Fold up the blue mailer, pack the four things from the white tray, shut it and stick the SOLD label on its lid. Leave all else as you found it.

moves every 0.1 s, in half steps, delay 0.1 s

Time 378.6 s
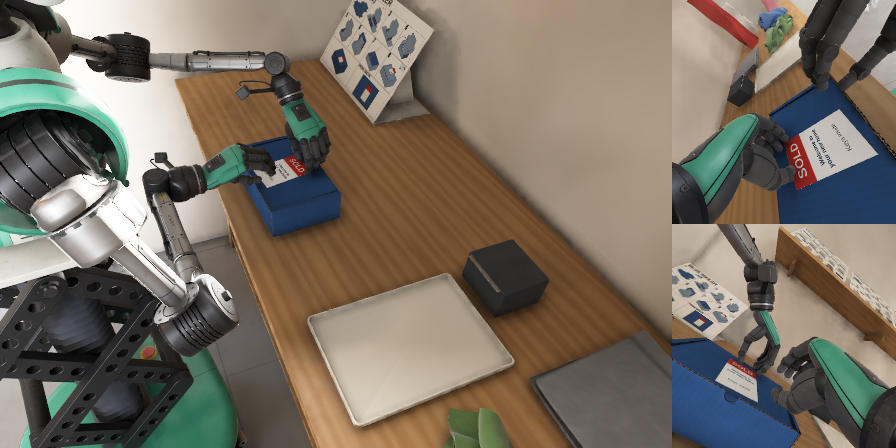C544 R469670462568563538555422530022t515528624i521565625m504565625r488565622l473568609e456656360 L490679488506600502442502581033t512475624i521422627m504431626r487430622l472428609e392633512

R568480437497496505500e543446420 L477508493498500501500t504502501i500510499
R575482448496496508500e542440429 L470506487t504502501i500503499
R578482451494496508500e534436432 L468508485t503502501
R581480452494496508500e529432434 L467508484
R581480452494496508500e523428437 L465508484t504502501i500498501
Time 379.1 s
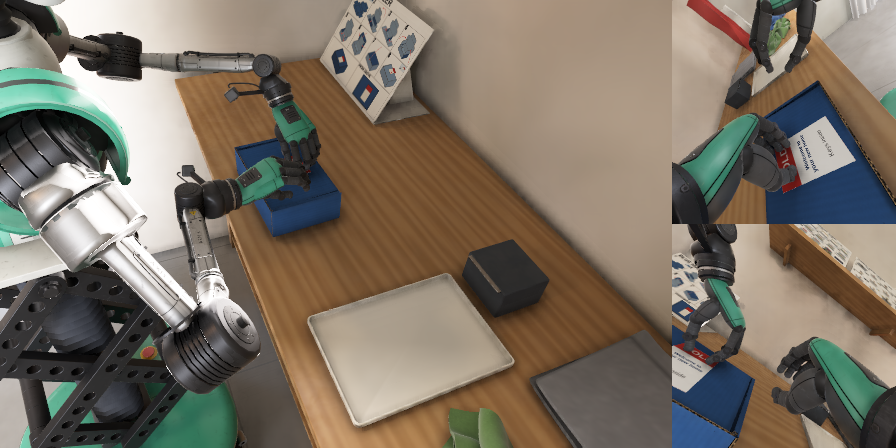C544 R488665446562568539558427536022t515528624i521565625m504565625r488565622l473568609e467641338 L483679486506600502442502581029t514475624i521432625m504431626r487430622l472428609e387634514

R581480452492496509500 L466506486
R581480452493496511500 L465506484
R561484463496496508500 L465506484
R528492482 L465506484
L468506485
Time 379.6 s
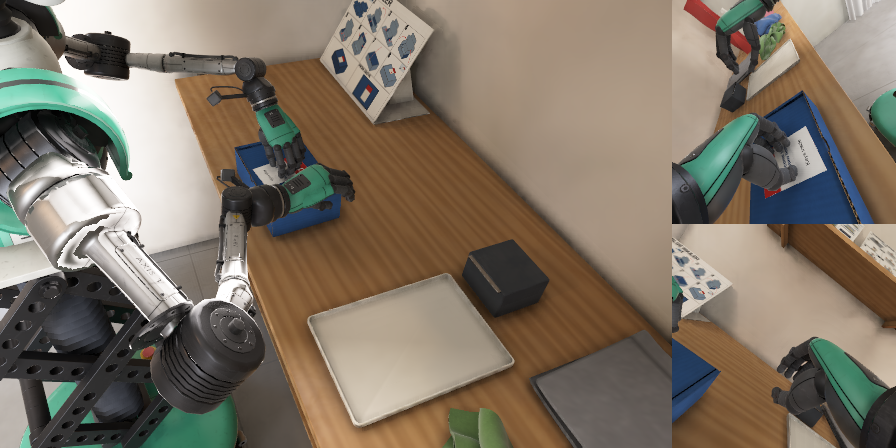C544 R507661434555574538561433542022t515528624i521565625m504565625r488565622l473568609e471623323 L475679482506600502442502581030t515476625i521430626m504431626r487430622l472428609e379635517

L468506487
R501500502 L475504489
L487502494t502501500
L496478501498498501500
L498436507
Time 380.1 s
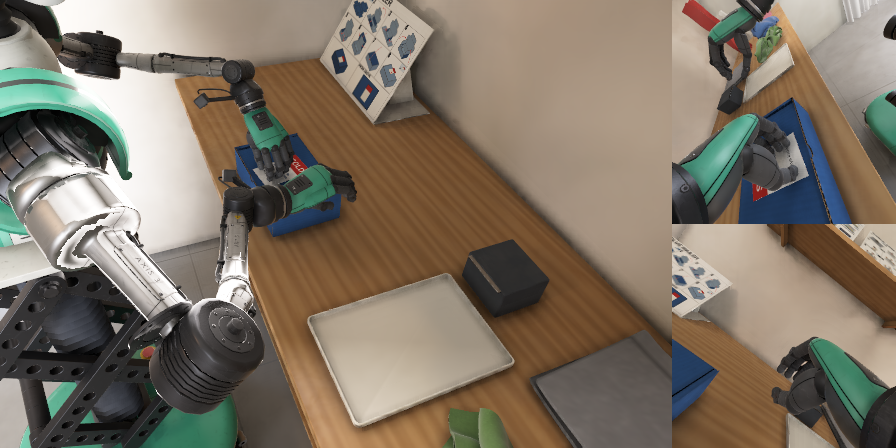C544 R507661434556574538561433541022t515528624i521565625m504565625r488565622l473568609e471622322 L469679479505600502442502581031t517476625i521430626m504431626r487430622l472428609e374636518

L492420528500490500500t499500500
L480440561498480501500t498499500
L471462585496472499500
L468472595496468499500
L469476597496468499500
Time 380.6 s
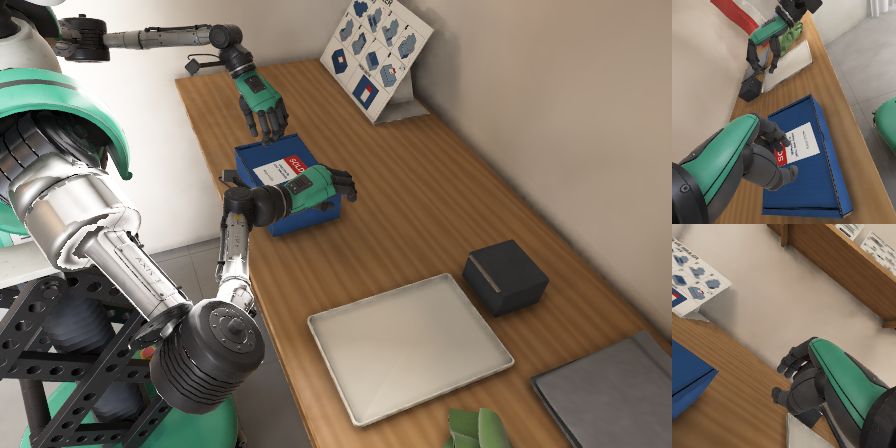C544 R507661434556574538561433541022t515528624i521565625m504565625r488565622l473568609e471622322 L465664493506600501429504570030t516476625i521430626m504431626r487430622l472428609e367629523

L471476596496470499500
L471476596496470499500e447462513
L470476594496468499500
L470476594496468499500
L469478597496468499500
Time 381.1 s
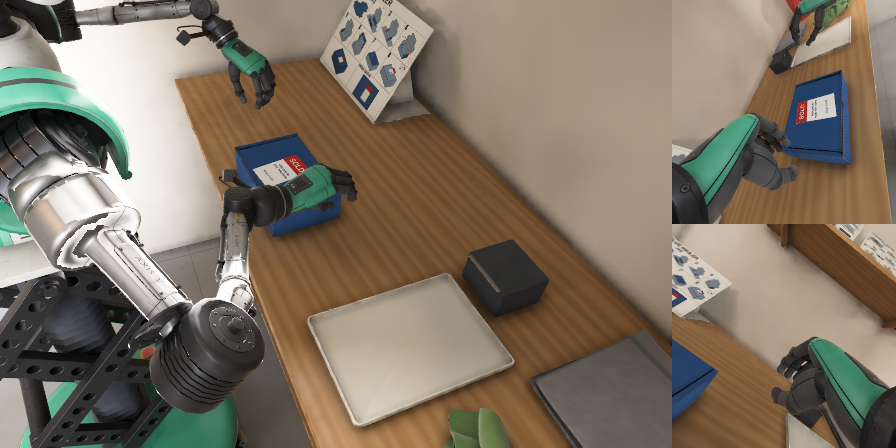C544 R507661434556574538561433541022t515528624i521565625m504565625r488565622l473568609e471622322 L457657519507600498411508546030t516476625i521430626m504431626r487430622l472428609e351620527

L477482575497476499500
L488492534
hold
hold
hold
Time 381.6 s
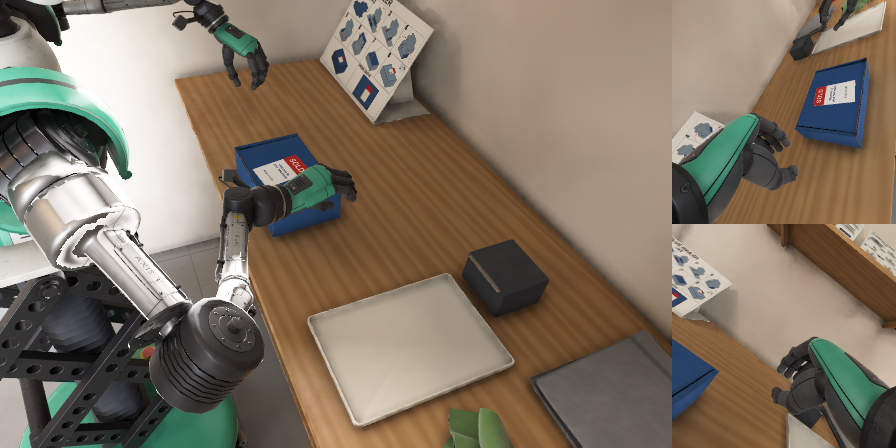C544 R507661434556574538561433541022t515528624i521565625m504565625r488565622l473568609e471622322 L453654532509600497406509533030t515476625i521430626m504431626r487430622l472428609e345615528

L500500500500498500500
R498500501
R497500499
R497500499
hold
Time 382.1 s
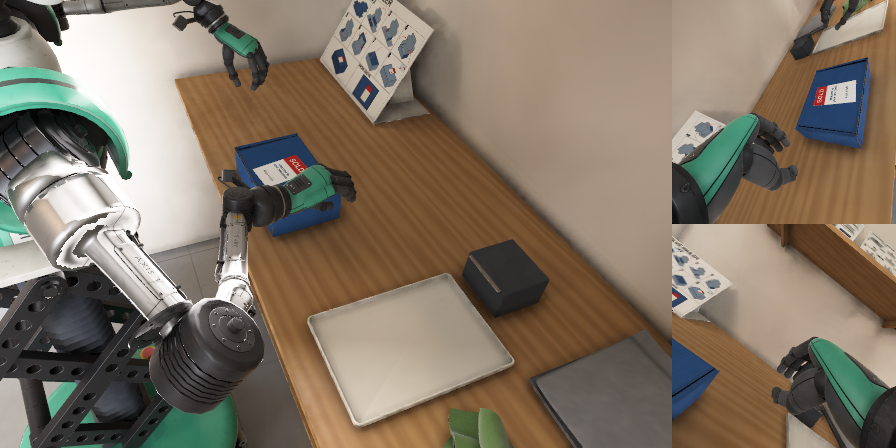C544 R507661434556574538561433541022t515528624i521565625m504565625r488565622l473568609e471622322 L453654532509600497406509532030t515476625i521430626m504431626r487430622l472428609e345615528

hold
hold
hold
hold
hold
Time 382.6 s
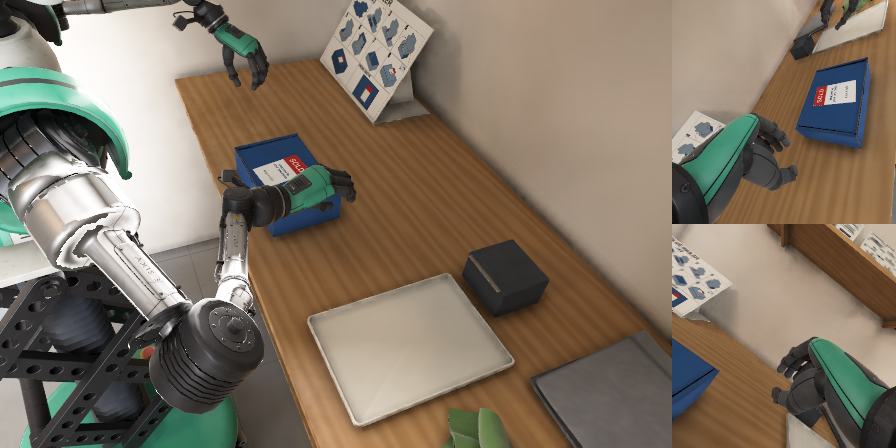C544 R507661434556574538561433541022t515528624i521565625m504565625r488565622l473568609e470622322 L453654532509600497406509532030t515476625i521430626m504431626r487430622l472428609e345615528

hold
hold
hold
hold
hold
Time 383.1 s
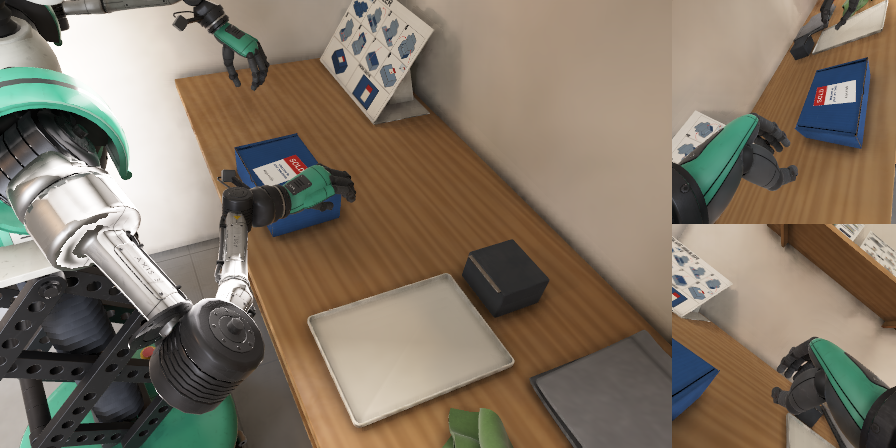C544 R507661434556574538561433541022t515528624i521565625m504565625r488565622l473568609e470622322 L453654532509600497406509532030t515476625i521430626m504431626r487430622l472428609e345615528

done
